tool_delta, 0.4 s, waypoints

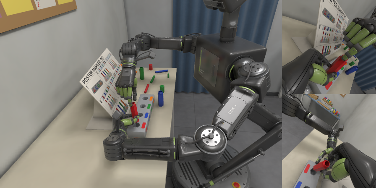R -72 433 640, 5 98 -19, -24 -17 -96, 25, tips 15 19 125, 15 75 126, 7 43 74, -10 40 66, -21 39 59. L -76 505 617, 65 29 71, 75 -9 -65, 11, tips 22 -29 125, 15 -64 126, 6 -45 63, -10 -43 56, -22 -41 51. Base. Camera 599, -4 53 85, 100 8 0

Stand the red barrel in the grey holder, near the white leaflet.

R501500521500500500487t500510500i500491500m500500500r500500501l500501500 L500500500500500500489t499487496i502515495m500500500r500500501l501501500 B500500500
